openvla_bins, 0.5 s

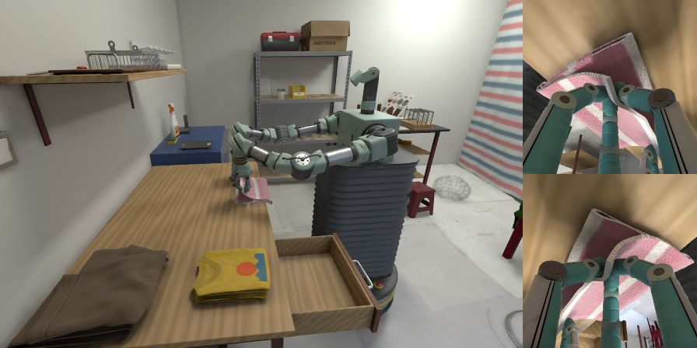R -97 8 1367, 9 96 28, 99 -11 7, 0, tips 0 -10 142, 6 5 142, -4 5 142. L -79 76 1206, 7 86 51, -99 11 -6, 0, tips 0 10 145, 4 -4 143, -6 -3 145. Base. Camera 1379, -1 -92 -39

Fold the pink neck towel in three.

122 143 134 128 127 131 20 128 128 128 128 128 128 128 128 128 123 143 133 128 128 129 41 128 128 128 128 128 128 128 128 128 128 128 128
